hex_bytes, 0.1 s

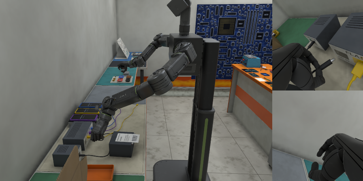R -137 483 1808, -49 84 22, -72 -54 44, 7, tips 15 25 91, 15 53 92, 6 37 62, -8 34 55, -18 33 50. L -209 627 974, -12 99 7, 43 -1 90, 0, tips 15 -31 90, 16 -44 92, 6 -37 53, -9 -36 47, -18 -35 43. Base. Camera 681, 0 34 94, 100 1 0

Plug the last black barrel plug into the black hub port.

800800800800800800E918008008008008008008008008008008008008008008008017FC8098127F67EFFFF800800800800800800800800800800800800800800800800800800
